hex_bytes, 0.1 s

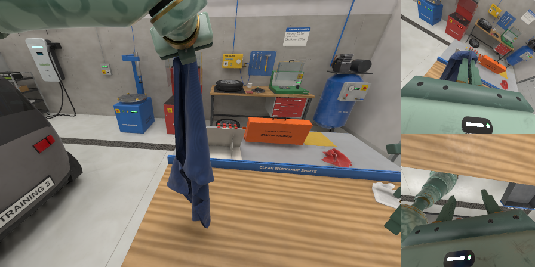R 435 329 206, 0 100 -2, 97 1 25, 59. L -33 18 458, 2 35 94, 97 -24 7, 4. Base. Head 6 29. Camera 1641, 0 48 88, 100 0 0

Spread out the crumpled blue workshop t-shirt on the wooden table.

8008008008008008007597F88057F783379C788FAA800800800800800
